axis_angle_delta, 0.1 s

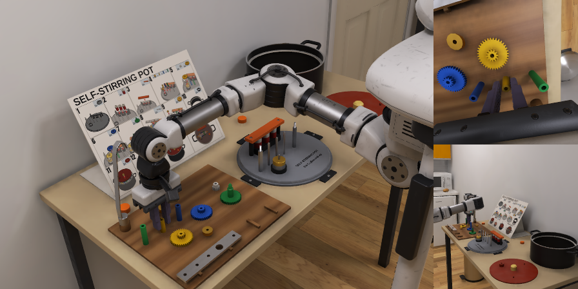R 617 408 40, 0 0 -100, -13 99 0, 20. Base. Camera -193 831 835, 67 -50 -54, -63 -78 -6

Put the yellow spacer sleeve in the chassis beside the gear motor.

position: 0.0 0.0 0.0; rotation: 0.88 0.46 0.11 0.1; gripper: 0.7
base: 0.0 0.0 0.0
